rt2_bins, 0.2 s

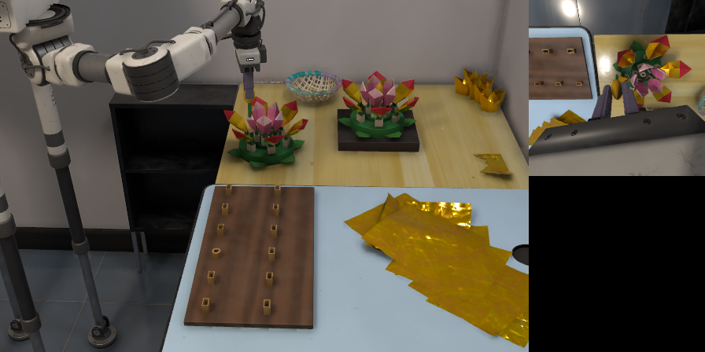R 664 163 216, 0 -1 -100, -32 95 -1, 19. Base. Camera 999 -1337 942, -17 83 -54, 98 18 -3

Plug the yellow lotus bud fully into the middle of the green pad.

0 129 161 126 129 128 137 212 128 128 128
